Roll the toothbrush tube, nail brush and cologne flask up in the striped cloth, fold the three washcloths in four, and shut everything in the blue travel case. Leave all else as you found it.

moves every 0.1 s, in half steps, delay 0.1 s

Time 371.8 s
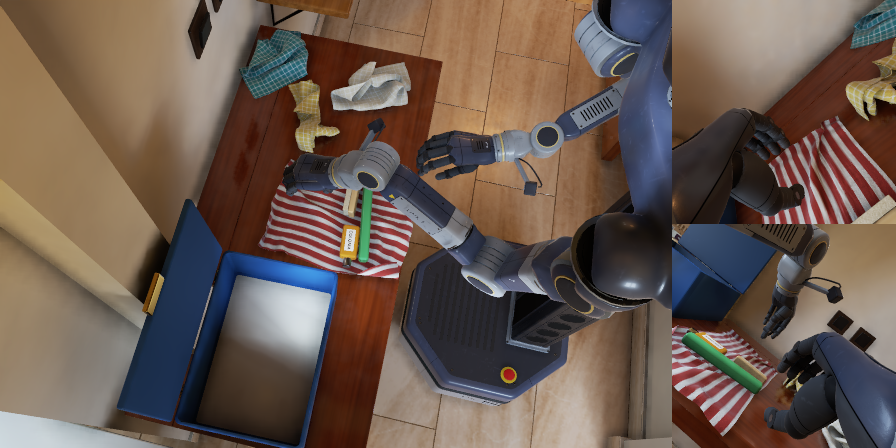C568 R551782392436577494424436494044t515518624i521576625m504576625r487577622l472579609e671742432 L488781383493600503594508466046t515484624i521423625m504423625r487422622l472420609e574766334

L550484444498494495500
L547494449499492493500
L546500451499490493500
L546500451498490495500
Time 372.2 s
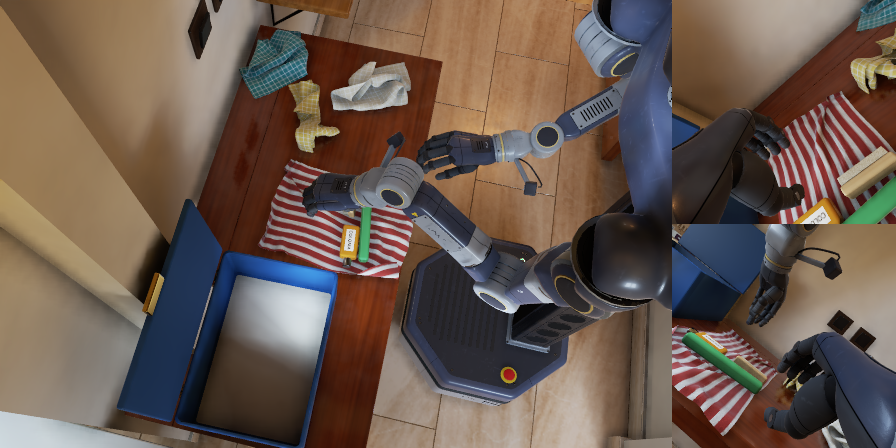C568 R551782392436577494424436494044t515518624i521576625m504576625r487577622l472579609e671742432 L499778371497600502596504471046t515484624i521423625m504423625r487422622l472420609e580769328

L546500451497492497500
L545500454498492495500
L528500473
L509498491
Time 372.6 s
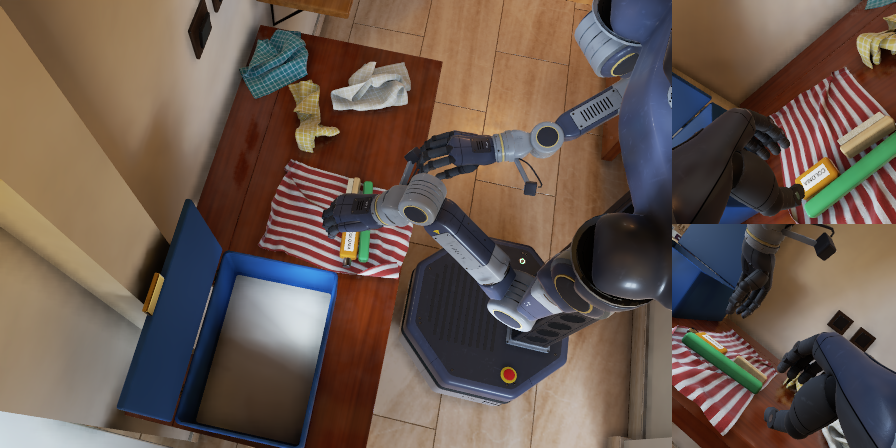C568 R551782392436577494424436494044t515518624i521576625m504576625r487577622l472579609e671742432 L509778360500600500597500478046t515484624i521423625m504423625r487422622l472420609e586772319

hold
L500500500
L501502503t500502500i500498500m500498500r500498500l500498500
L497512512500498500500
